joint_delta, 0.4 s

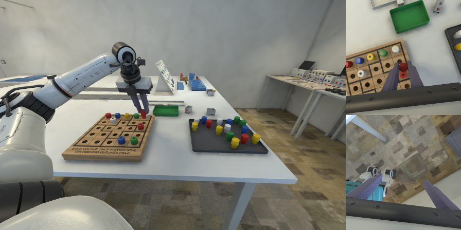R joints 2 139 25 95 -36 104 -158, 328 -339 275, 0 0 -100, 0 -100 0, 128. L joints 141 86 -115 100 -96 101 44, 424 544 115, 29 18 -94, 55 -84 1, 26. Torso joints 378. Base. Head 45 28. Camera 135 64 375, 63 62 -46, 70 -71 0

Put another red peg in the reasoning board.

R500500500500499500500500 L507593558440415559392491 B500500500
